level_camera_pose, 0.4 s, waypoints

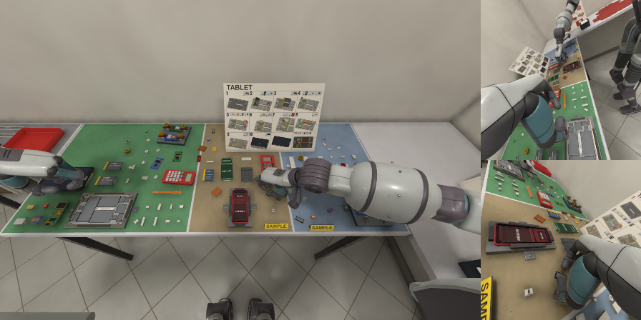R 116 661 339, 0 100 0, -73 0 68, 9, tips 24 37 133, 26 80 136, 9 54 93. L -476 441 235, 0 100 0, -94 0 -34, 8, tips 24 -38 133, 26 -79 135, 9 -54 93. Base. Head 0 53. Camera 665, 0 80 60, 100 0 0
R529665335500600500427500568009t500500500i500500500m500500500 L381610309500600500406500466008t500500500i500500500m500500500 B500500500 E500500

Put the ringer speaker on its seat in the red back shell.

R529667335500600500427500568009 L381610309500600500406500466009
